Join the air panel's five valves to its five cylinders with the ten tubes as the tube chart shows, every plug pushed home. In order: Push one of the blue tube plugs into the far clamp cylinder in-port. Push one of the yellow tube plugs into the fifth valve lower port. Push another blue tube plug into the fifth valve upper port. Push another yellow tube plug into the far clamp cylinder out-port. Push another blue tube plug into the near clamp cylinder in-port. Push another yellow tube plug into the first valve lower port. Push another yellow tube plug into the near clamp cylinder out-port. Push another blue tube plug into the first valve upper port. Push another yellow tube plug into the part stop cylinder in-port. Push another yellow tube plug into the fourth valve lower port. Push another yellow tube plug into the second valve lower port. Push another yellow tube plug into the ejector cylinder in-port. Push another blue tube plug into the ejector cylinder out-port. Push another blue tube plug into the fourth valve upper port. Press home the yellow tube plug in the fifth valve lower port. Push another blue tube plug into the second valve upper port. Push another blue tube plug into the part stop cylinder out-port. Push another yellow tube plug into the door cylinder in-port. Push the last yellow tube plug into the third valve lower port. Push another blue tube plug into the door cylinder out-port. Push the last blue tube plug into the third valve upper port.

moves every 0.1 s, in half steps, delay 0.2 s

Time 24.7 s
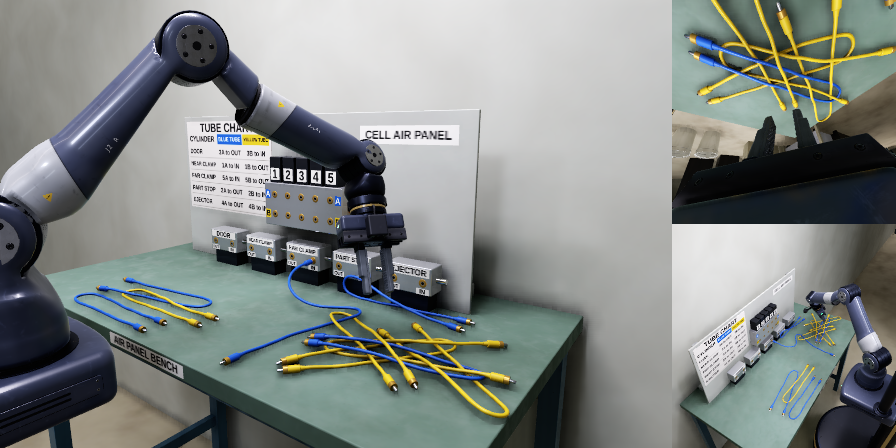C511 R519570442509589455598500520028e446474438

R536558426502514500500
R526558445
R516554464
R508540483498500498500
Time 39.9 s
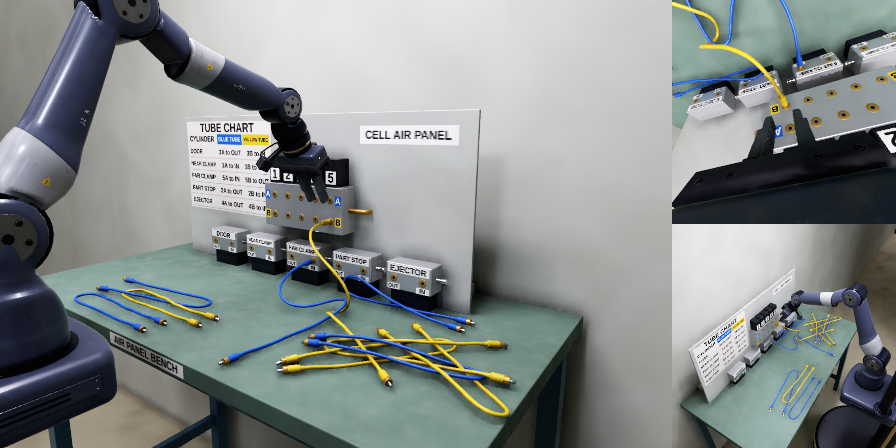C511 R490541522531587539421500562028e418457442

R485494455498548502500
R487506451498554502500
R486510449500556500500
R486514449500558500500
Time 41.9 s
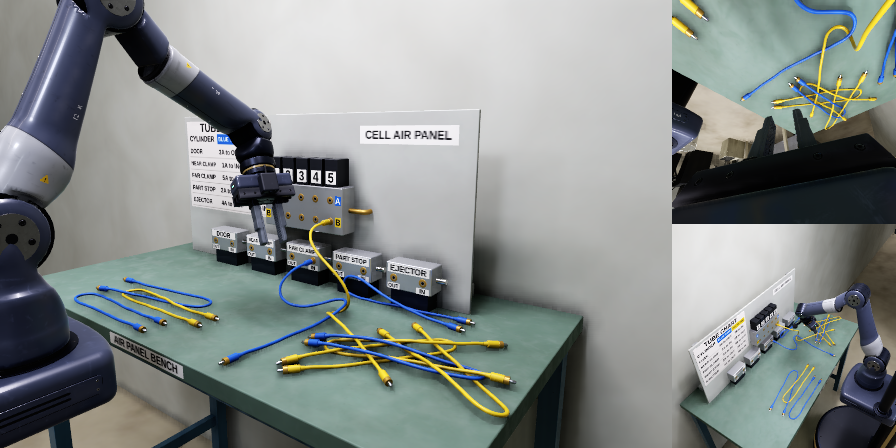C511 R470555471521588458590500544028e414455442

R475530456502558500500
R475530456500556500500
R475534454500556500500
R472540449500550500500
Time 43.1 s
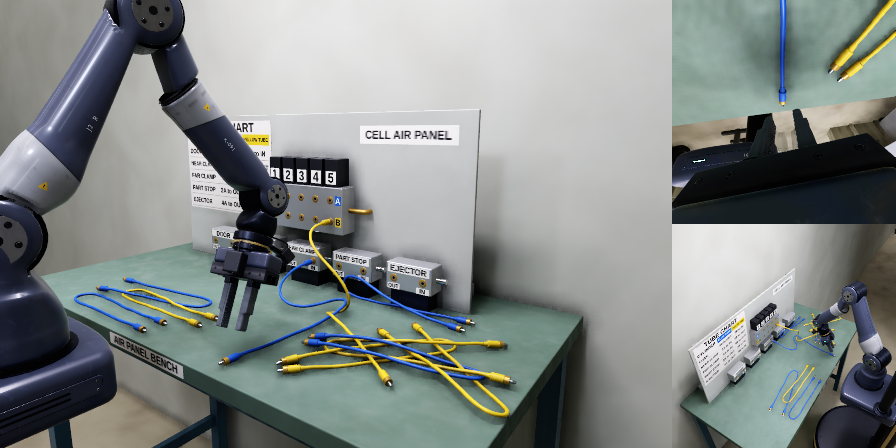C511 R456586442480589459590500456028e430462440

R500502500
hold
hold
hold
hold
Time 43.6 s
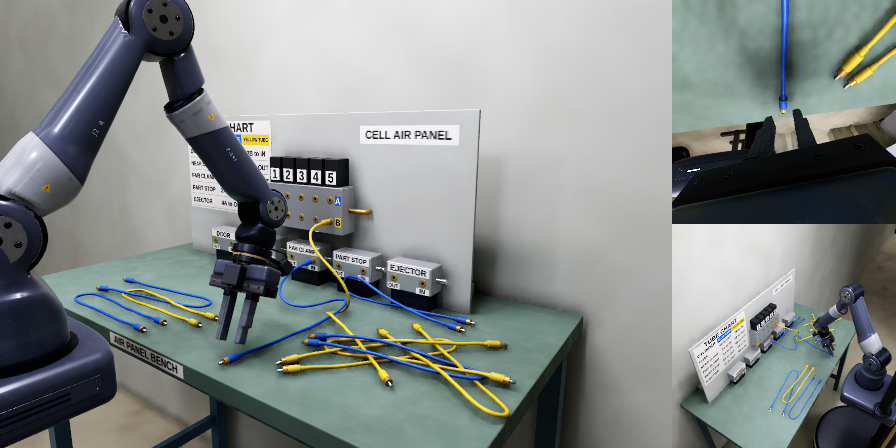C511 R455590441480589459590500457028e432464441

R500500500
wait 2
R498498500
hold
R500500498500500500506
R500506496500502500500
R497512492500504500500
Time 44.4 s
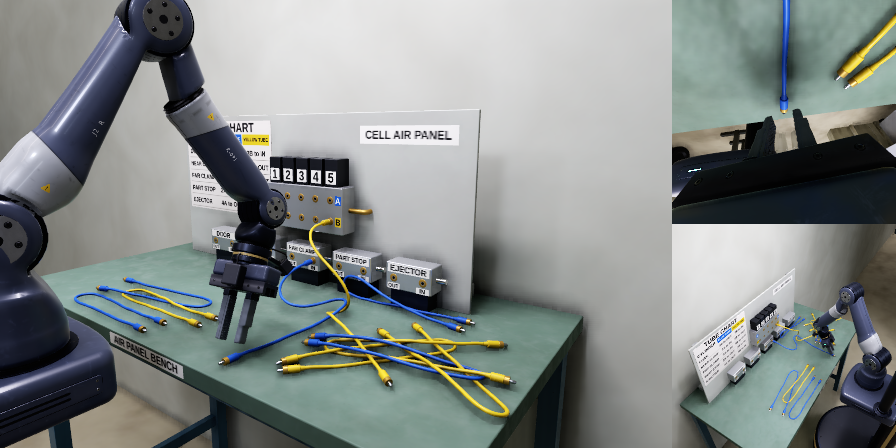C511 R455590442480589459590500457028e432464441

R497520490500506500500
R497528488500506500500
R497530490500504500500
R497526494
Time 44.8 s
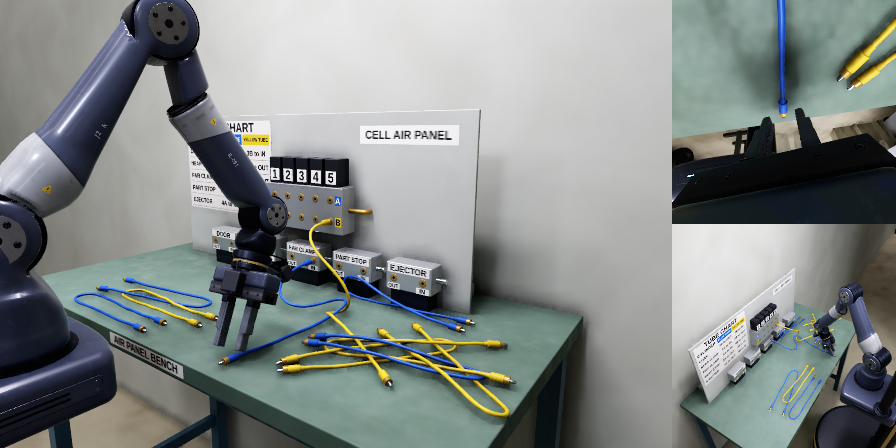C511 R455593440479589460589500454034e434465442

R498520498
R500514498
R500512498500502500500
hold
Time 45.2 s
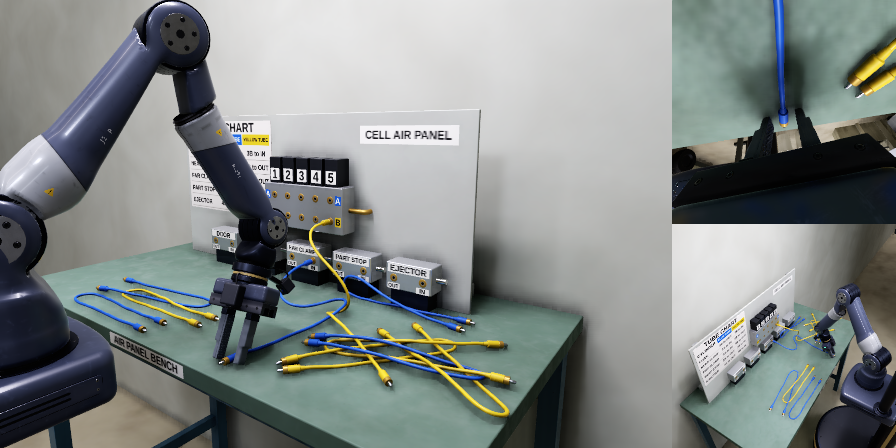C511 R455598439478589460588500453034e438469443

hold
R498506498
R498502500
R498500500
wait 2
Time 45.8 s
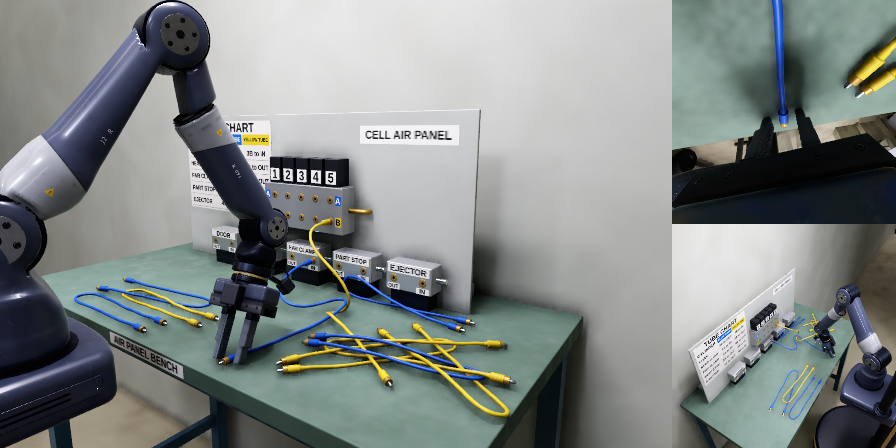C511 R455597439478589460588500452034e438469443

R500500498500500500466
hold
hold
R498500500
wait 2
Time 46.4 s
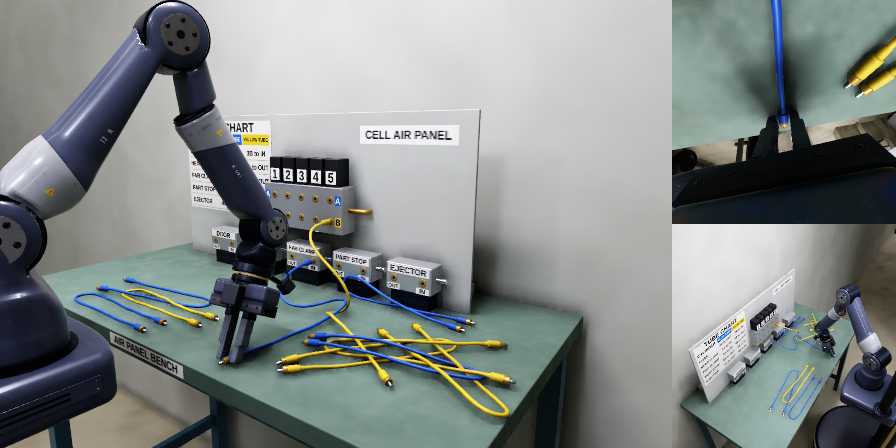C511 R455598439478589459588500452015e438469443

hold
hold
R500490498
R500476498
R500454500502498500500
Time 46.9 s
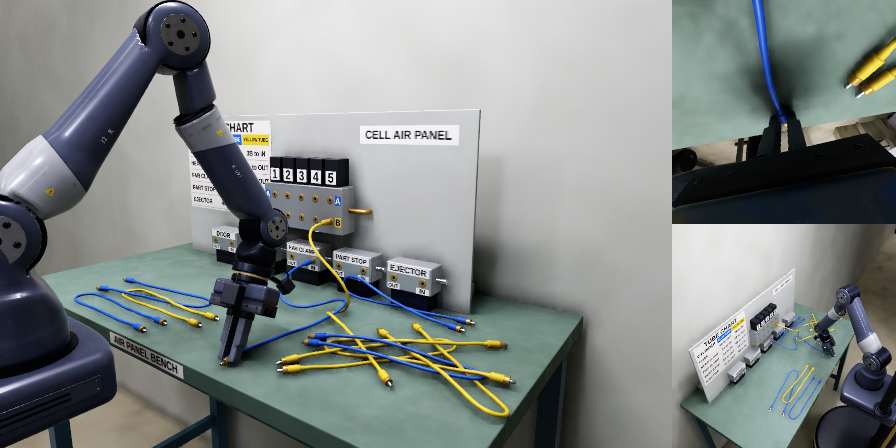C511 R455597439478589459588500452012e438469443

R500438502500496500500
R503428508500488500500
R508428515500476500500
R515436525500462500500
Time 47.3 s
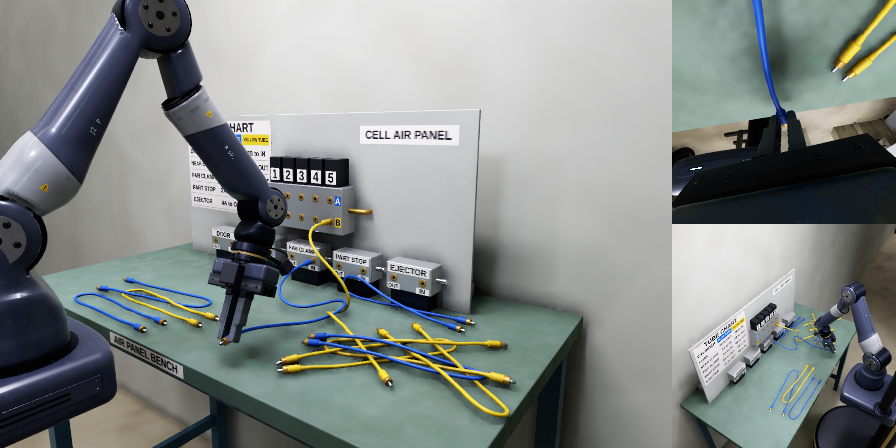C511 R455587440479589459589500454012e432463440

R520448532500452500500
R520458538500448500500
R522462540500444500500
R522466540500442500500
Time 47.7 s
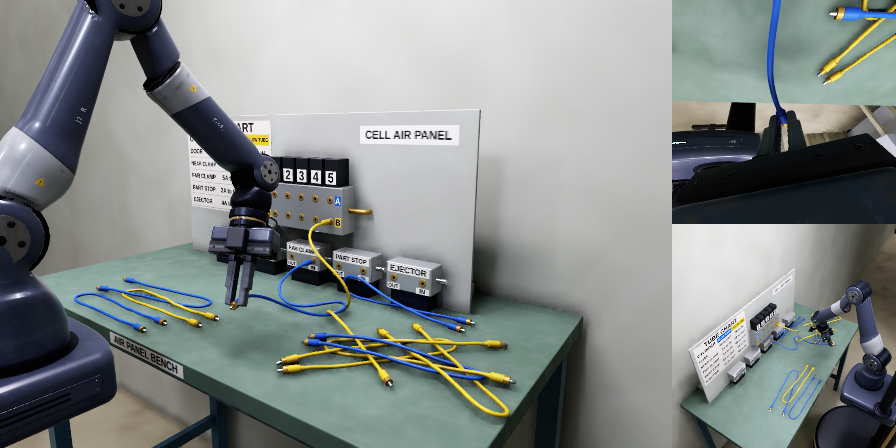C511 R458574446492589455598500483012e422457438

R523468542500442500500
R522472540500444500500
R523474542500442500500
R521474544500442500500
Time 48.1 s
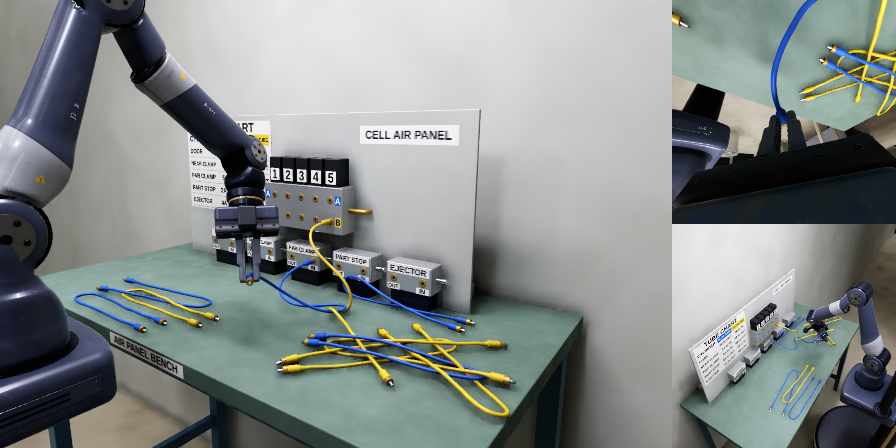C511 R463566455512589455597500525012e415454438

R521474544502442500500
R521476544502444502500
R521476544500442500500
R521474546500442500500
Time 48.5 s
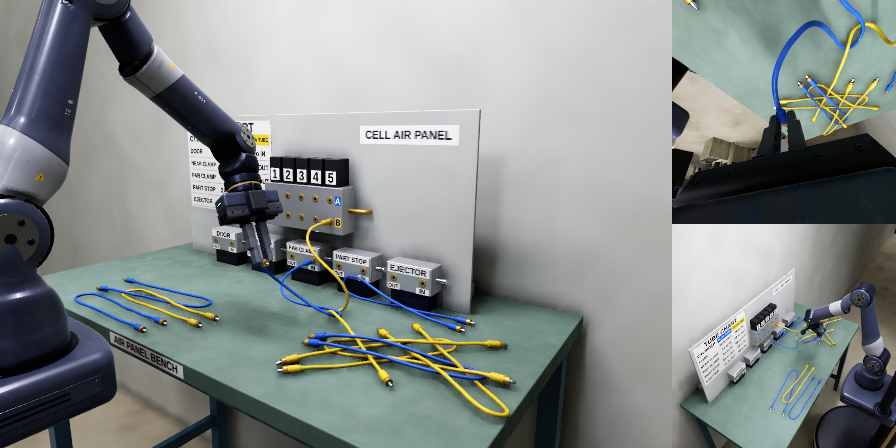C511 R468561465529589465577500564012e410452438

R519474546502444500500
R519474546502442500500
R517474546502442500500
R517474548500442502500
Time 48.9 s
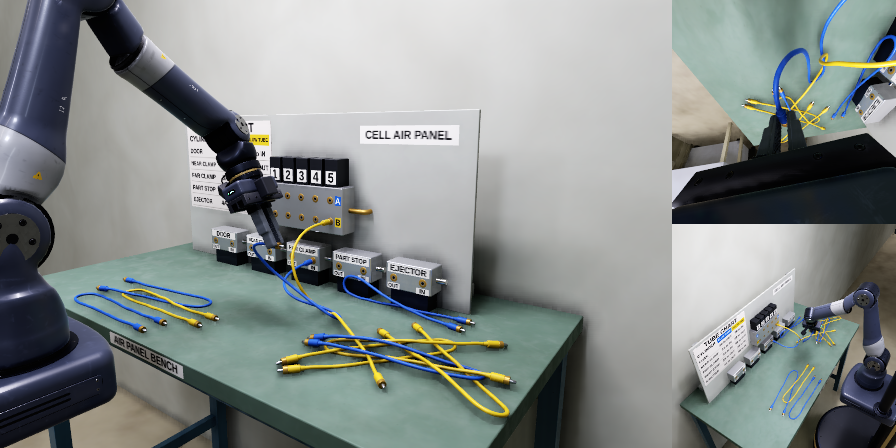C511 R472555475542589480543500590012e407451435

R517474546500442502500
R515474547502442500500
R513474547502442500500
R513474549500442502500
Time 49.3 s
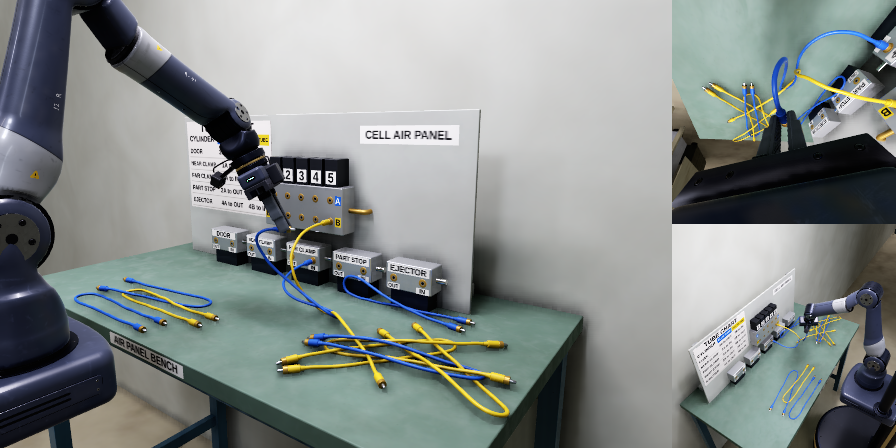C511 R476550485546589499501500600012e405449433

R513474547500442502500
R513476545502442500500
R513474549502442500500
R514470553500448500500
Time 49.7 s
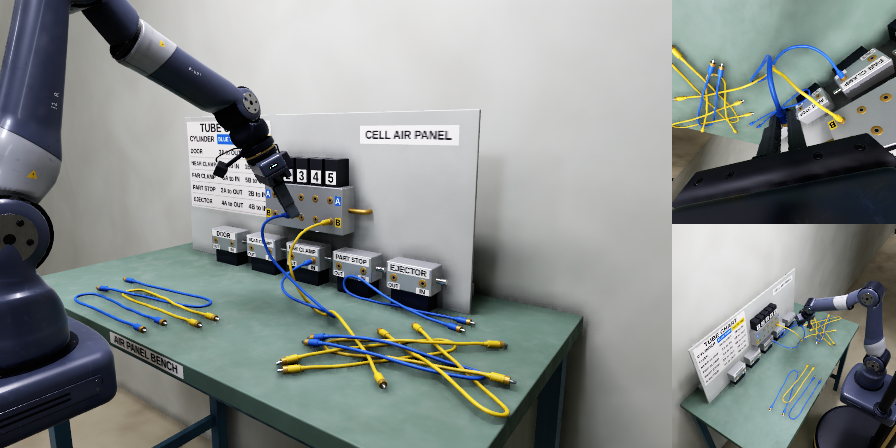C511 R479544496542589519458500591012e405449431

R516466559500452500500
R519468564500462502500
R523476566500474502500
R527492563500484500500
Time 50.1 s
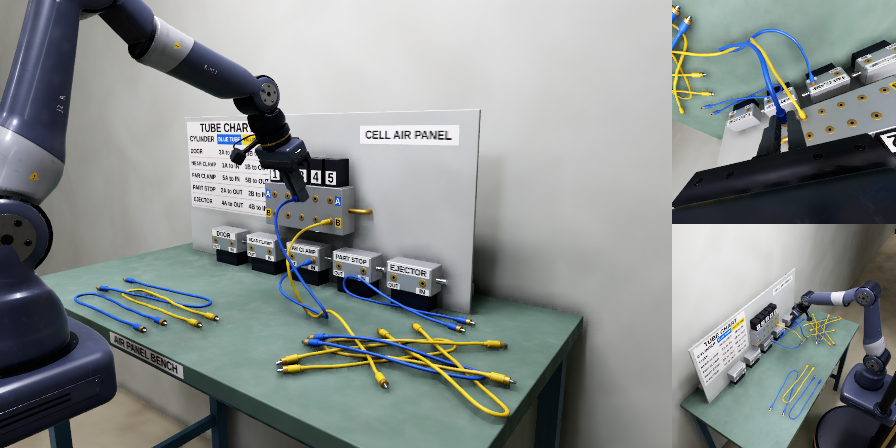C511 R483538508532589533428500570012e409451433

R526510552
R520524536502498500500
R517532524
R512528515
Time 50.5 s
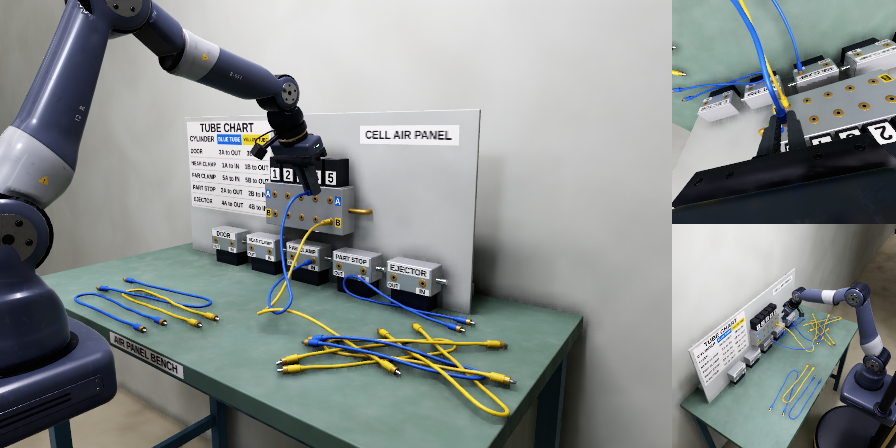C511 R488538521528589535422500562012e416456441

R507516507
R502506502
hold
hold
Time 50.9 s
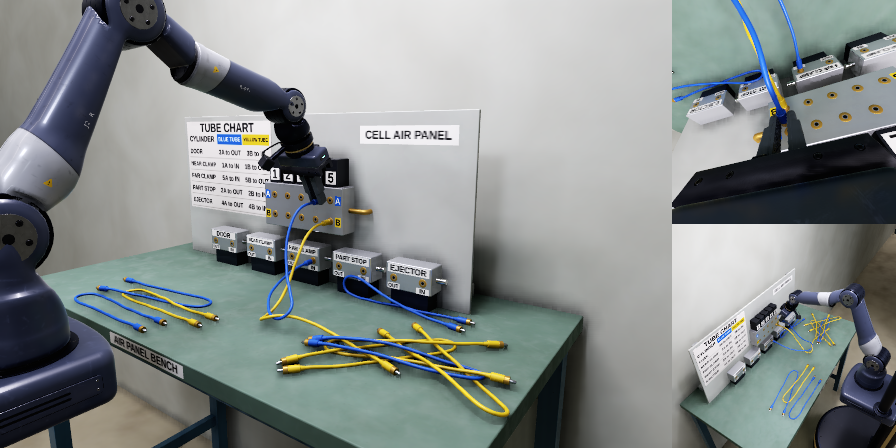C511 R491543524528589536421500562012e420459445

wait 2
R502498502
R507498507502498498500
R509500511504498496500
R511500513506498495500
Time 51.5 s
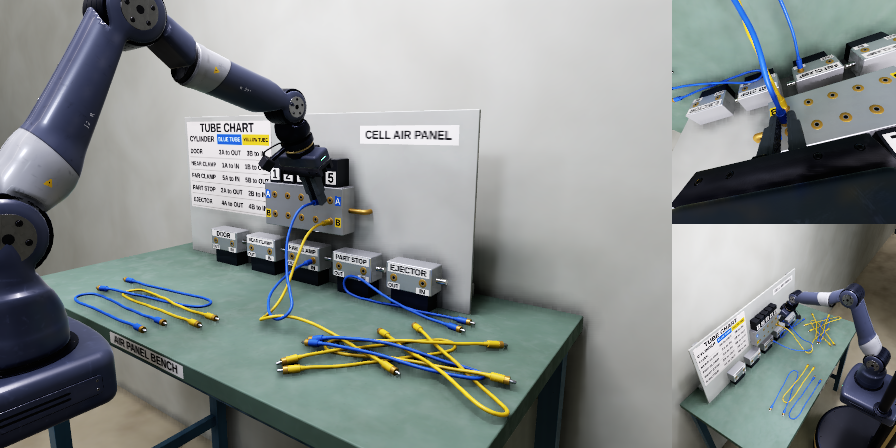C511 R491543524528589536421500562012e420460446

R514498515
R514496515
R511498513
R512496515
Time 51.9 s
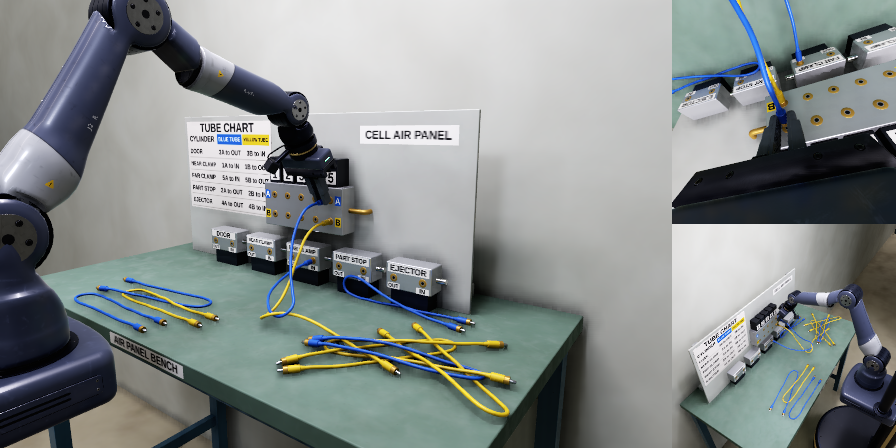C511 R494543528530587539420500561012e422461447

R512496515
R512496515
hold
R507496509
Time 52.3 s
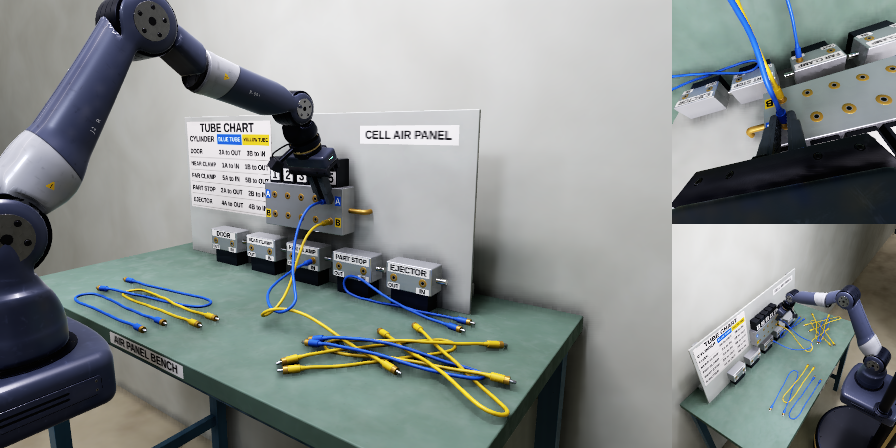C511 R495543529529588538420500561012e424463449

hold
hold
R502496502
R498498496
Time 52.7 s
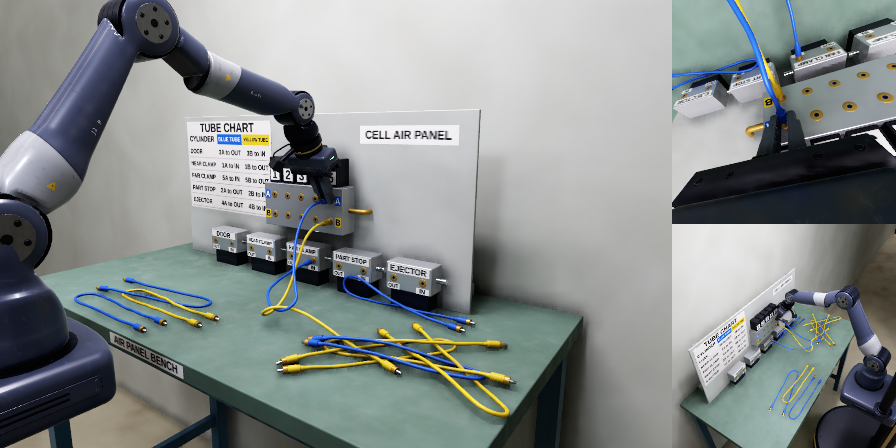C511 R495543530529588537421500561012e424463450

R495498494
hold
hold
R498498496500498502516
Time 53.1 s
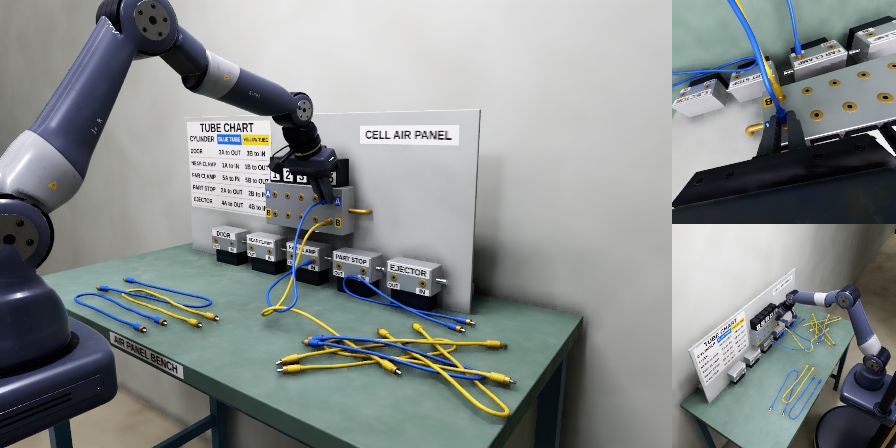C511 R495543530530587539421500561012e423462449

R498496498
R495488494500500500500
R493478491
R488464483
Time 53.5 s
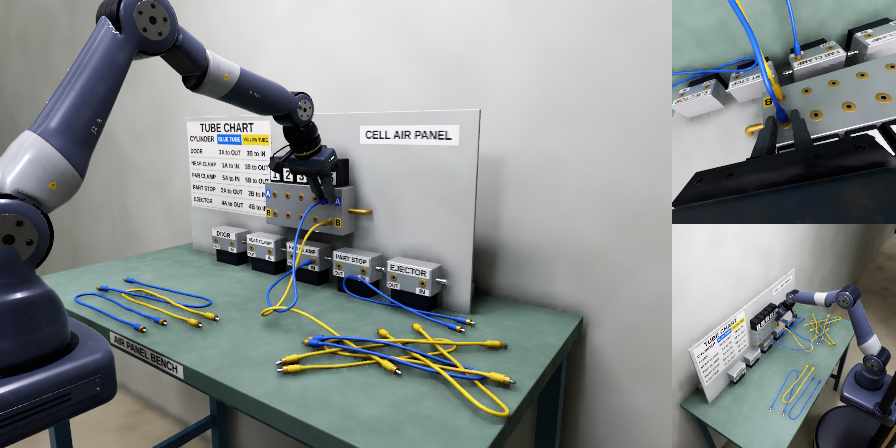C511 R495543530529587539420500560027e423462449

R486456479
R488462481
R491474487
R495486492
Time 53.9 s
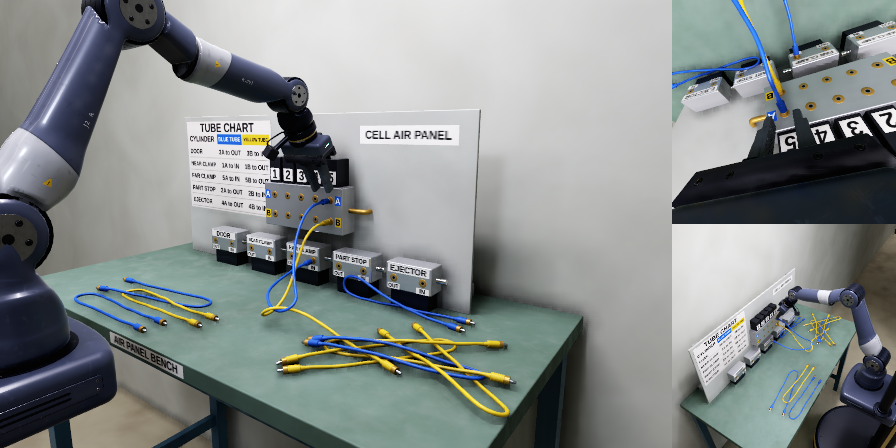C511 R493535527530587539420500560028e420459445

hold
hold
R498490496
R495482490
R492470483500502500500
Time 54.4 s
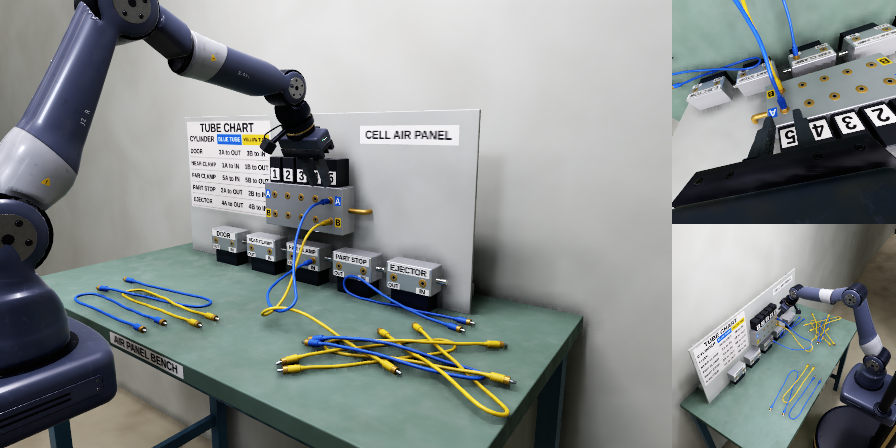C511 R492533525530587539420500560028e418458443

R491462473500506500500
R498462460500516500500
R506470445500526500500
R519490430498538500500
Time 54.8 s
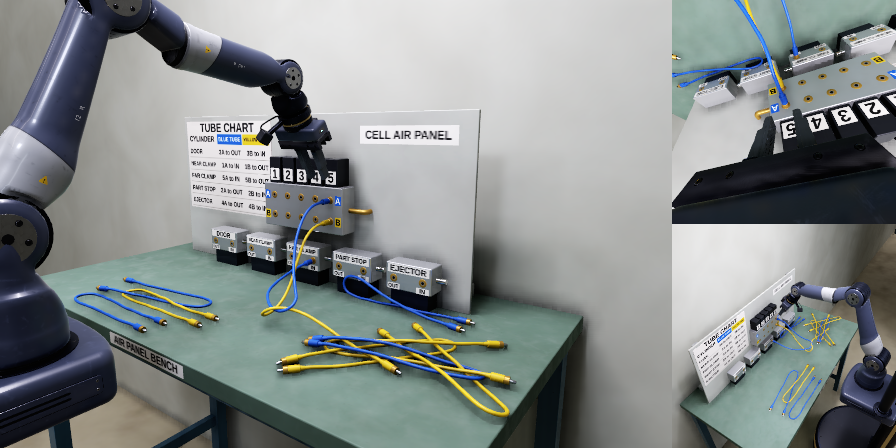C511 R490528522531587539421500562028e416455440

R528510421498550500500
R533528416498556502500
R535536414500556502500
R537542412498558500500
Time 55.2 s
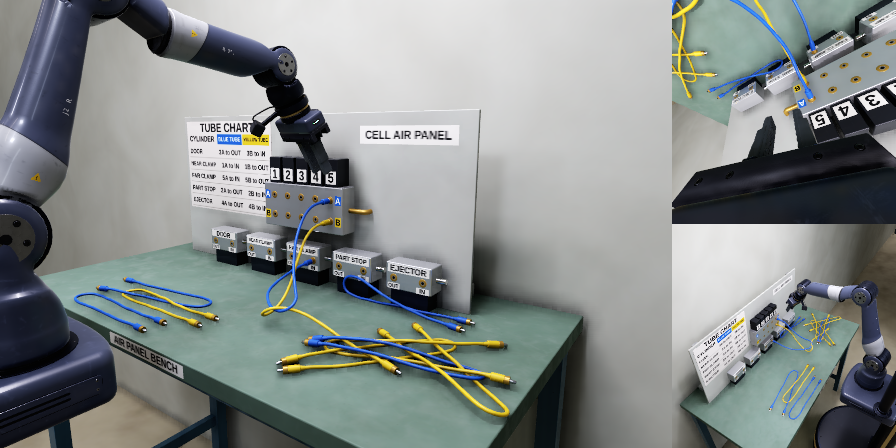C511 R494525508540587528442500581028e412452434

R535546410498558500500
R533550410498558500500
R533550410500558500500
R531554412500558502500
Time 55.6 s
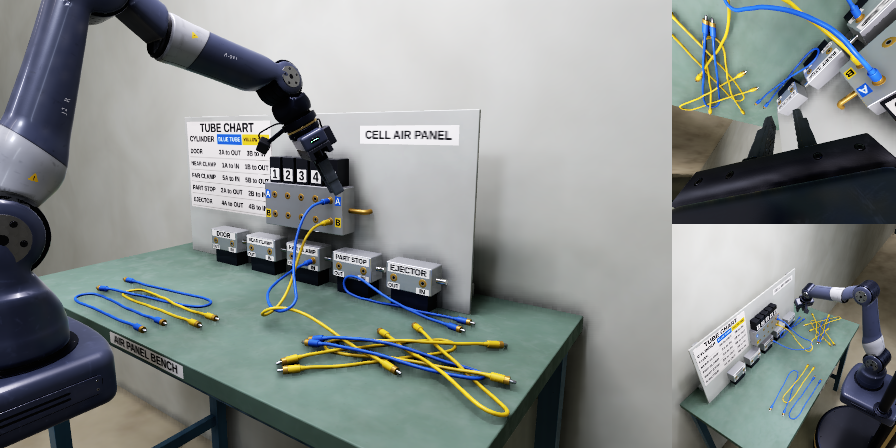C511 R502534489547588509481500598028e414452433

R531556410498558502500
R531556412498558500500
R529558412500558500500
R529560412500556500500
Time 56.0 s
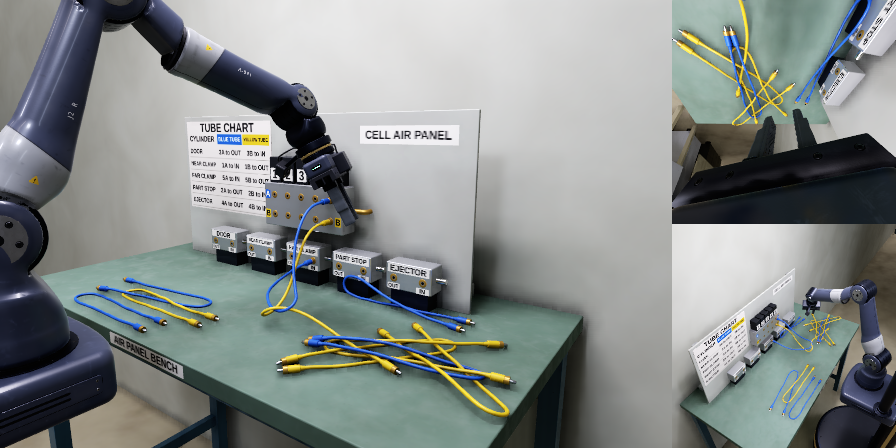C511 R509546470545589489524500597028e421455433

R529564412500554500500
R529570414500546502500
R527574419500536500500
R526580425500522500500
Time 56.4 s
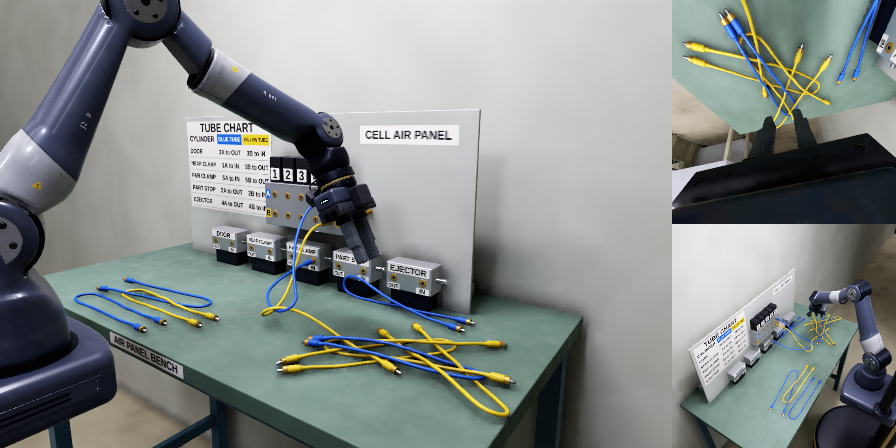C511 R515560451536589472562500579028e432461434

R523582435500510500500
R517578452500504500500
R509564471
R502544486
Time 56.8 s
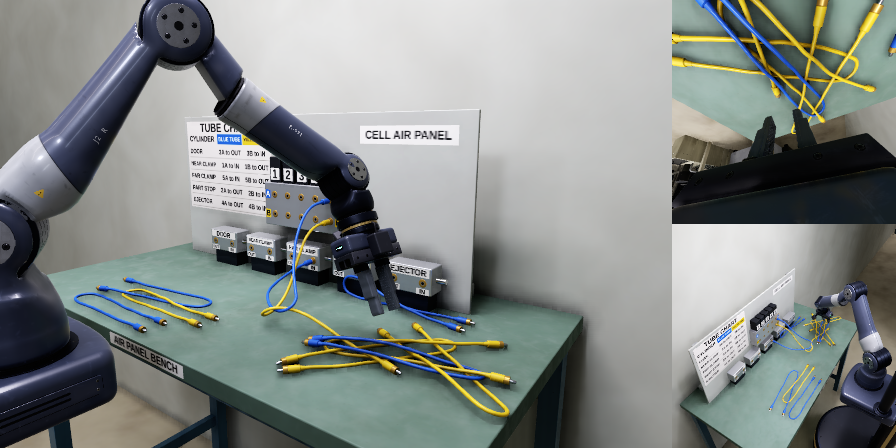C511 R521577435529589466575500566028e444469432

R500524496500500498500
R498510500
hold
hold
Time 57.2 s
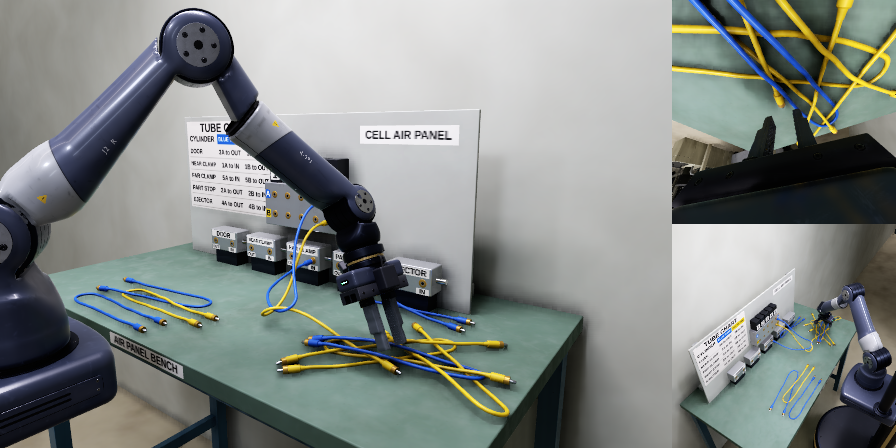C511 R523588431529589465576500565028e450475432

hold
R503502492500500500494
R508508483
R513514474502498502500
R517518470
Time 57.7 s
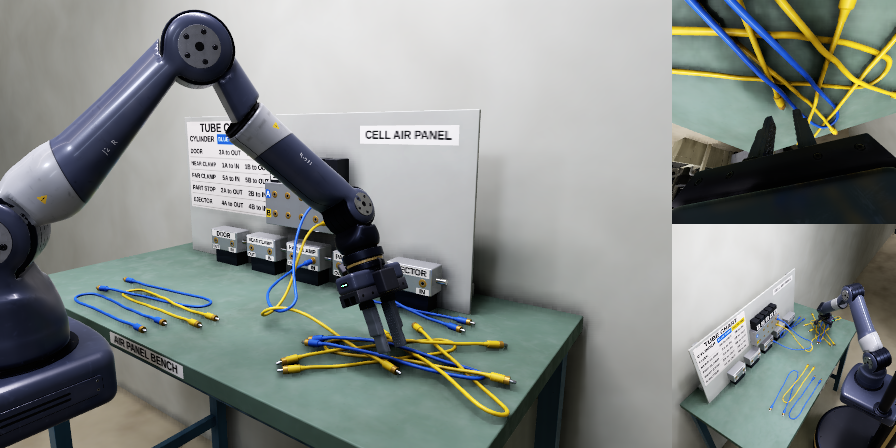C511 R523589431530589465576500565024e450475432

R515522474
R508526483
R503522492
R500518496
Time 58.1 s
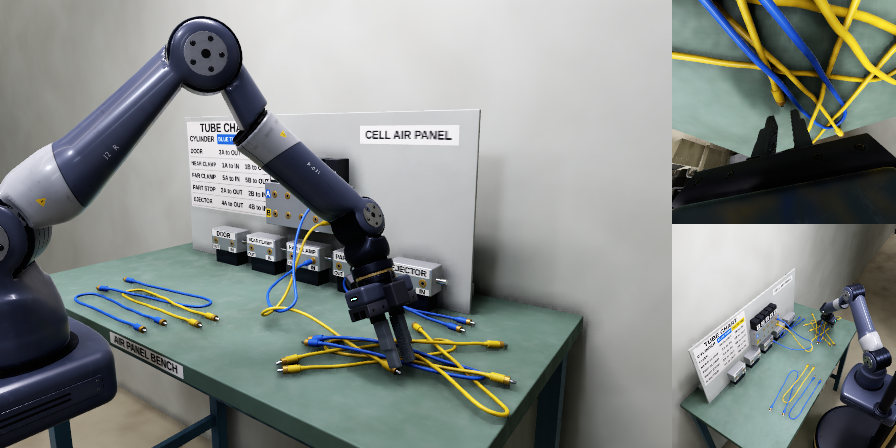C511 R526593425529590466575500566022e454478429

hold
R498502500
hold
hold
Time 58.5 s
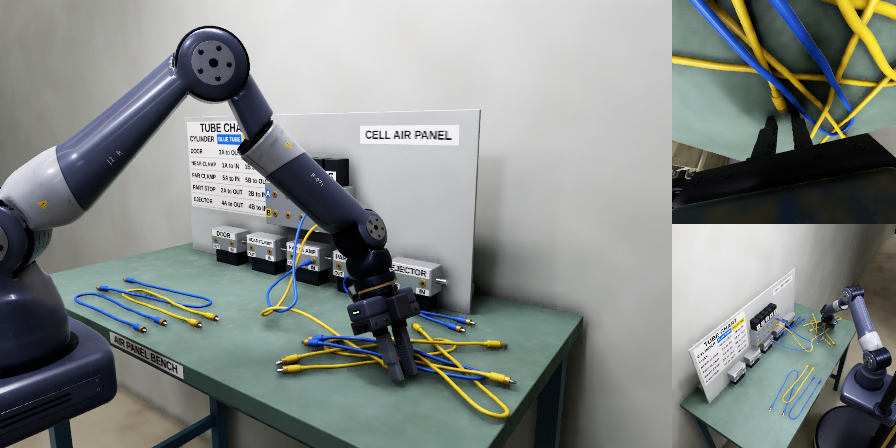C511 R527597424529589466575500566022e456481429

R500498500
R502498502
R504500504
R502500504
hold
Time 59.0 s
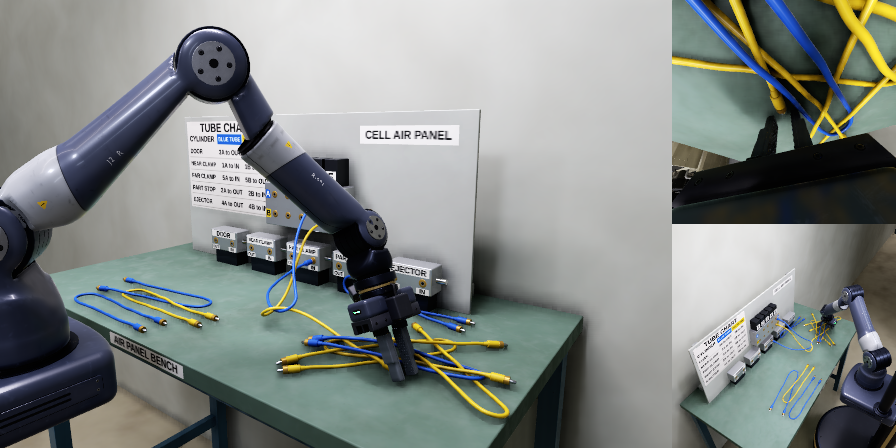C511 R527597424529589466575500566022e456481429

hold
R496498504
R491498509
R485498514
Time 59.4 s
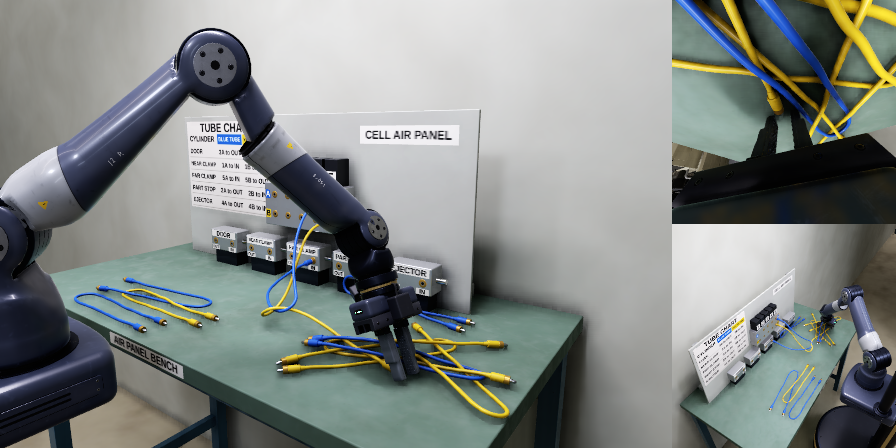C511 R528597425529589466575500566022e456481429

R484500516
R482500516
R484498516
R485500514
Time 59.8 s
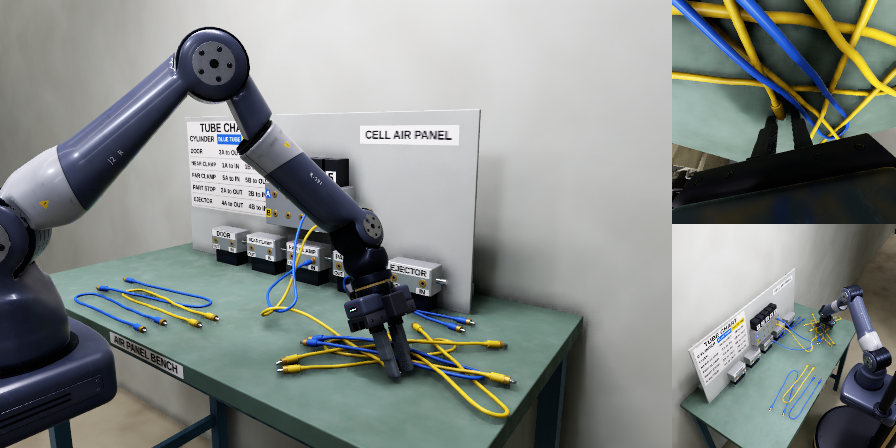C511 R525597428529589466575500566022e455480431

R489502509
hold
hold
hold
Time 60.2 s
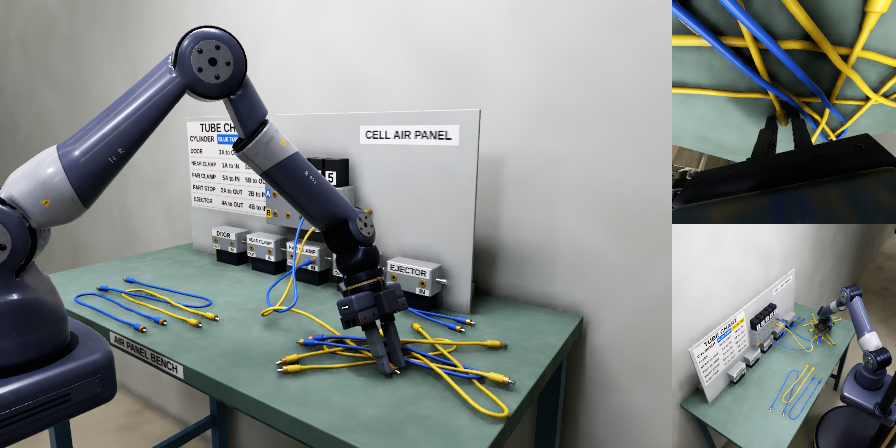C511 R523597430530589466575500566022e454480433

R496500504
R494498505
hold
hold
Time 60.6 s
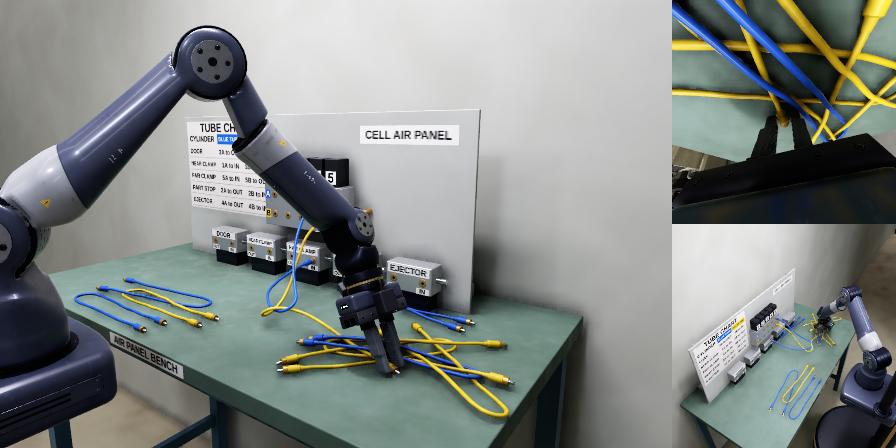C511 R522597431530589466575500566022e454480433

R498498500
hold
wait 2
R500498500500498500478
hold
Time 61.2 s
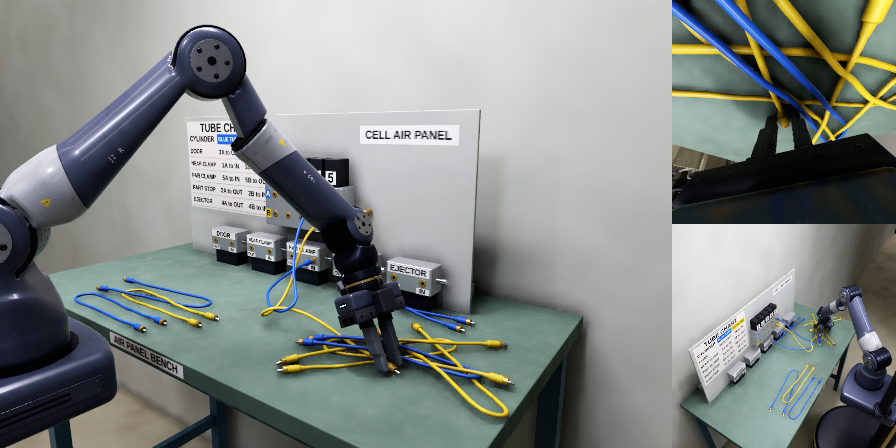C511 R522597431529589466575500566022e454479433

hold
hold
hold
hold
